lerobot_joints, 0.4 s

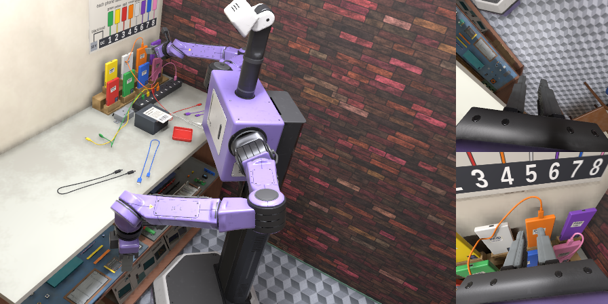R joints 95 136 75 104 21 31 45, 254 -817 243, 52 -74 -42, -77 -62 15, 21. L joints 150 74 20 108 -52 -91 50, 449 420 199, 0 0 -100, 0 100 0, 24. Torso joints 824. Base. Camera 549 1213 1215, -30 -75 -59, -95 24 18
{"right_j1.pos": 94.5, "right_j2.pos": 136.3, "right_j3.pos": 74.8, "right_j4.pos": 104.0, "right_j5.pos": 21.2, "right_j6.pos": 30.6, "right_j7.pos": 45.0, "right_grip.pos": 23, "left_j1.pos": 150.3, "left_j2.pos": 73.7, "left_j3.pos": 20.0, "left_j4.pos": 107.5, "left_j5.pos": -52.4, "left_j6.pos": -90.6, "left_j7.pos": 49.9, "left_grip.pos": 25, "t1.pos": 823.7, "forward.pos": 0.0, "left.pos": 0.0, "turn_left.pos": 0.0}

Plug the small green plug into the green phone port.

{"right_j1.pos": 69.8, "right_j2.pos": 125.7, "right_j3.pos": 93.4, "right_j4.pos": 117.2, "right_j5.pos": 26.1, "right_j6.pos": 66.6, "right_j7.pos": 21.7, "right_grip.pos": 23, "left_j1.pos": 150.3, "left_j2.pos": 73.7, "left_j3.pos": 20.1, "left_j4.pos": 107.5, "left_j5.pos": -52.4, "left_j6.pos": -90.6, "left_j7.pos": 49.9, "left_grip.pos": 25, "t1.pos": 823.7, "forward.pos": 0.0, "left.pos": 0.0, "turn_left.pos": 0.0}
